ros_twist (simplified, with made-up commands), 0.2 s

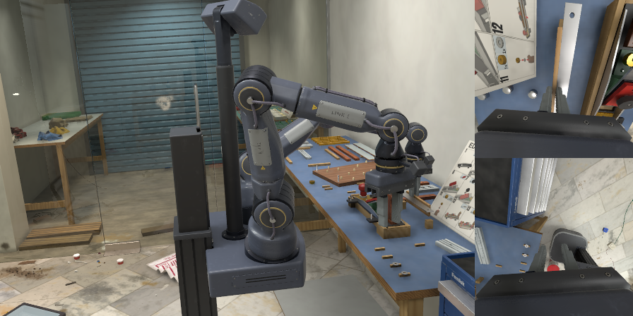R 300 -396 1088, 1 0 -100, -94 -34 -1, 30. L 647 144 945, 1 0 -100, -100 1 -1, 7. Base. Camera -147 -1337 1499, 10 97 -24, 99 -12 -6

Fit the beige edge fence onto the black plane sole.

right_twist: {linear: {x: 0.000, y: 0.000, z: 0.000}, angular: {x: 0.00, y: 0.00, z: 0.00}}
right_gripper: {position: 0.030}
left_twist: {linear: {x: -0.095, y: 0.018, z: 0.227}, angular: {x: 0.00, y: 0.02, z: 0.00}}
left_gripper: {position: 0.000}
cmd_vel: {linear: {x: 0.000, y: 0.000}, angular: {z: 0.00}}
